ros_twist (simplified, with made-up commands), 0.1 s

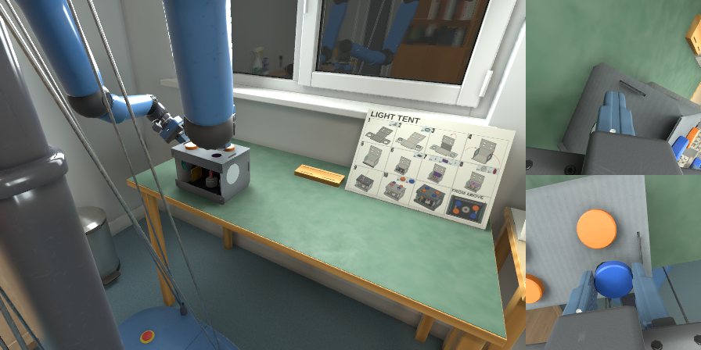R 409 40 195, 0 -1 -100, -1 -100 1, 40. L 486 251 99, 25 -66 -71, 25 -66 71, 0. Base. Camera -240 -523 528, 75 47 -47, 53 -84 2

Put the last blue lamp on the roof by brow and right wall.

right_twist: {linear: {x: -0.004, y: 0.008, z: 0.002}, angular: {x: 0.00, y: 0.00, z: 0.00}}
right_gripper: {position: 0.001}
left_twist: {linear: {x: 0.000, y: 0.000, z: 0.000}, angular: {x: 0.00, y: 0.00, z: 0.00}}
left_gripper: {position: 0.000}
cmd_vel: {linear: {x: 0.000, y: 0.000}, angular: {z: 0.00}}
